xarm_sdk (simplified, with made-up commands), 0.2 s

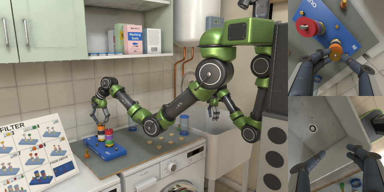R 444 -294 86, 0 0 -100, -87 49 0, 52, tips 0 -35 145, 12 34 147, -12 34 146. L 679 435 153, 0 0 -100, 78 63 0, 21, tips 0 20 145, 12 -20 147, -12 -17 146. Base. Camera -408 932 546, 78 -59 -21, -60 -80 -3
right.set_servo_cartesian([443.5, -294.4, 85.7, -180.0, -0.3, -119.2])
right.set_gripper_position(353)
right.move_thumb(0.0, -35.1, 145.0)
right.move_index(11.5, 34.5, 146.9)
right.move_middle(-11.5, 34.3, 146.4)
left.set_servo_cartesian([678.7, 435.0, 153.2, -179.8, 0.1, 129.0])
left.set_gripper_position(144)
left.move_thumb(0.0, 19.7, 144.6)
left.move_index(11.5, -20.2, 146.7)
left.move_middle(-11.5, -17.3, 146.0)
base.move(0.0, 0.0, 0.0)

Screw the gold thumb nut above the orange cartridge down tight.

right.set_servo_cartesian([443.5, -294.4, 85.6, -180.0, -0.2, -119.2])
right.set_gripper_position(358)
right.move_thumb(0.0, -35.3, 145.0)
right.move_index(11.5, 35.3, 146.9)
right.move_middle(-11.5, 34.6, 146.5)
left.set_servo_cartesian([677.5, 435.7, 155.3, -180.0, 0.0, 147.3])
left.set_gripper_position(171)
left.move_thumb(0.0, 23.1, 144.6)
left.move_index(11.5, -22.7, 146.7)
left.move_middle(-11.5, -19.8, 146.0)
base.move(0.1, 0.1, 0.0)
